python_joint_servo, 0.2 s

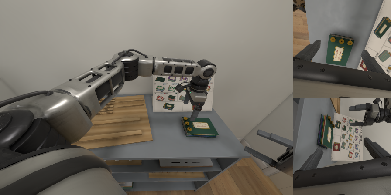R joints 84 48 -123 72 23 58 133, 521 -156 138, 19 97 -15, -12 17 98, 110. L joints 93 22 -96 75 94 -87 -4, 523 105 159, -1 1 -100, 83 56 0, 110. Torso joints 469. Base. Camera 108 54 506, 63 49 -60, 62 -79 0
right.servo_j([1.466, 0.831, -2.148, 1.260, 0.401, 1.013, 2.322])
right.gripper.move(0.110)
left.servo_j([1.629, 0.389, -1.683, 1.303, 1.646, -1.511, -0.064])
left.gripper.move(0.110)
torso.move(0.469)
base.move(0.000, 0.000, 0.000)

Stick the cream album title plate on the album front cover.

right.servo_j([1.465, 0.831, -2.147, 1.260, 0.401, 1.013, 2.321])
left.servo_j([1.632, 0.400, -1.680, 1.312, 1.649, -1.518, -0.066])
